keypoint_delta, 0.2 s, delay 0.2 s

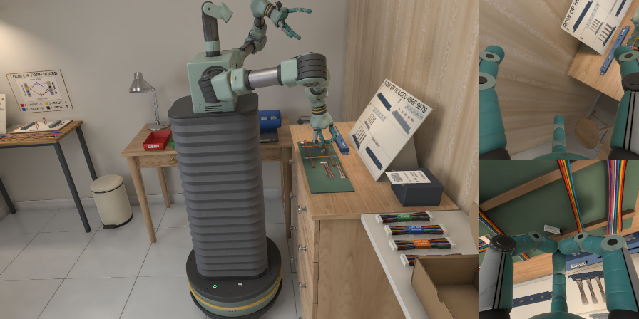R 316 600 1286, 18 98 2, 79 -15 60, 4, tips 0 -11 130, 8 4 129, -8 5 129. L 267 159 1646, 75 49 -44, -61 25 -75, 142, tips 0 82 147, 71 -41 147, -71 -41 147. Base. Camera 1588, -4 45 89, 100 9 0

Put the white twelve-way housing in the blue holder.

R479502489506500487511498503t500497503i504502504m496502504 L500500500 B500500500
